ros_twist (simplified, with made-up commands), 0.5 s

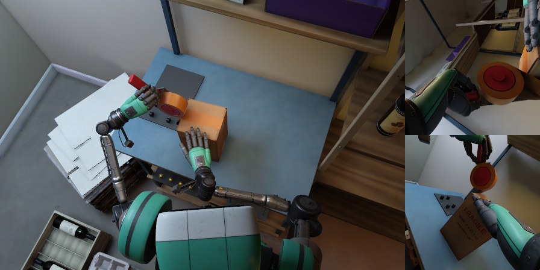R 340 204 205, 33 21 -92, 77 50 40, 29, tips 56 104 74, 27 142 99, 4 154 102, -18 144 98, -40 123 85. L 470 390 367, 93 -24 -29, -3 71 -70, 17, tips 12 -21 124, 21 -52 125, 4 -53 123, -12 -55 121, -28 -57 110. Base. Camera -35 -68 1448, 34 20 -92, 34 -94 -8

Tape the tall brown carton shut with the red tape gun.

right_twist: {linear: {x: 0.023, y: -0.095, z: 0.080}, angular: {x: 0.00, y: 0.00, z: 0.16}}
right_gripper: {position: 0.026}
right_thumb: {thumb_x: 0.000, thumb_y: 0.000, thumb_z: 0.000}
right_index: {index_x: 0.001, index_y: 0.002, index_z: -0.003}
right_middle: {middle_x: -0.001, middle_y: 0.008, middle_z: -0.009}
right_ring: {ring_x: -0.002, ring_y: 0.009, ring_z: -0.008}
right_little: {little_x: 0.000, little_y: 0.000, little_z: 0.000}
left_twist: {linear: {x: -0.001, y: 0.056, z: 0.020}, angular: {x: 0.31, y: 0.01, z: -0.01}}
left_gripper: {position: 0.001}
left_thumb: {thumb_x: 0.000, thumb_y: 0.000, thumb_z: 0.000}
left_index: {index_x: 0.000, index_y: 0.005, index_z: -0.004}
left_middle: {middle_x: 0.001, middle_y: 0.002, middle_z: -0.002}
left_ring: {ring_x: 0.000, ring_y: 0.000, ring_z: 0.000}
left_little: {little_x: 0.002, little_y: 0.001, little_z: -0.001}
cmd_vel: {linear: {x: 0.000, y: 0.000}, angular: {z: 0.000}}
